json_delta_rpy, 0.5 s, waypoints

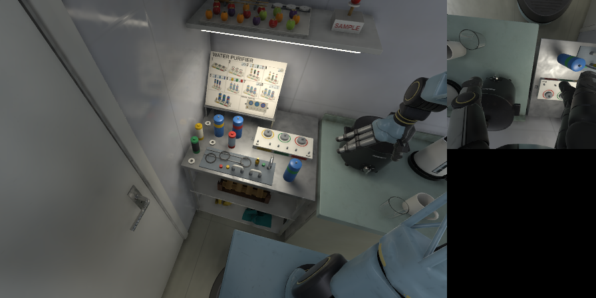R 601 -216 1111, 0 0 -100, 0 100 0, 152, tips 0 -93 176, 30 117 163, 0 90 178, -30 117 163. Base. Camera 11 222 1760, 57 15 -81, 25 -97 0

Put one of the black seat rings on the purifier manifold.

{"arm": {"position": {"x": -0.1, "y": 0.0, "z": 0.0}, "rotation": {"roll": 0.0, "pitch": 0.1, "yaw": 0.0}, "thumb": {"thumb_x": 0.0, "thumb_y": 0.3, "thumb_z": 0.1}, "index": {"index_x": 0.0, "index_y": 6.1, "index_z": -4.8}, "ring": {"ring_x": 0.0, "ring_y": 6.1, "ring_z": -4.8}}, "base": {"forward": 61.9, "left": 1.2, "turn_left": 2.3}}
